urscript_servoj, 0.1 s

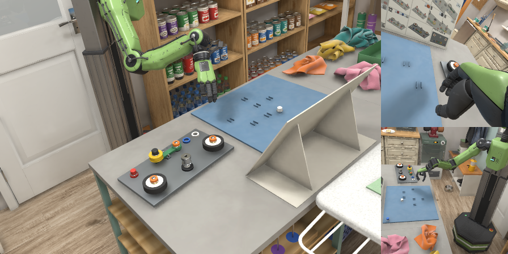R joints 24 36 90 -100 63, 519 -483 100, 0 0 -100, 28 -96 0, 29, tips 15 25 124, 24 68 125, 6 68 125, -10 40 66. Torso joints 697. Base. Camera 750 -1686 760, -22 81 -54, 98 19 -12
servoj([0.4213, 0.6251, 1.5687, -1.7441, 1.0974])
rq_move(179)
set_thumb([0.015, 0.025, 0.124])
set_index([0.024, 0.068, 0.125])
set_middle([0.006, 0.068, 0.125])
set_ring([-0.010, 0.040, 0.066])
set_torso([0.697])
set_base([0.000, 0.000, 0.0000])

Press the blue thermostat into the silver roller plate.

servoj([0.4240, 0.6221, 1.5691, -1.7479, 1.0948])
set_ring([-0.010, 0.041, 0.066])
set_base([0.045, 0.002, 0.0987])
